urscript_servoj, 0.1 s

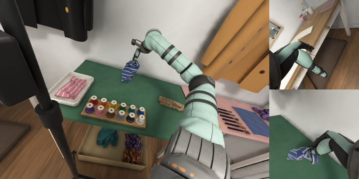R joints 2 93 32 90 93 -89 86, 518 -613 216, 18 10 -98, 58 -81 2, 0, tips 12 30 105, 18 40 105, 5 40 105. L joints 90 63 -55 95 88 -97 90, 666 220 168, 0 0 -100, -99 -16 0, 81, tips 13 10 103, 18 -89 104, 3 -89 105. Torso joints 111. Base. Head -55 30. Camera 212 -75 498, 31 -71 -63, -78 -57 26
servoj([0.0399, 1.6317, 0.5525, 1.5664, 1.6278, -1.5616, 1.5087]) # right
rq_move(255) # right
set_thumb([0.012, 0.030, 0.105]) # right
set_index([0.018, 0.040, 0.105]) # right
set_middle([0.005, 0.040, 0.105]) # right
servoj([1.5757, 1.1020, -0.9663, 1.6544, 1.5289, -1.6993, 1.5734]) # left
rq_move(0) # left
set_thumb([0.013, 0.010, 0.103]) # left
set_index([0.018, -0.089, 0.104]) # left
set_middle([0.003, -0.089, 0.105]) # left
set_torso([0.111])
set_base([0.000, 0.000, 0.0000])
set_head([-0.9609, 0.5225])

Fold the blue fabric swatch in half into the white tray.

set_thumb([0.016, 0.060, 0.091]) # right
set_index([0.016, 0.023, 0.095]) # right
set_middle([0.004, 0.032, 0.100]) # right
set_base([0.000, 0.000, 0.0002])
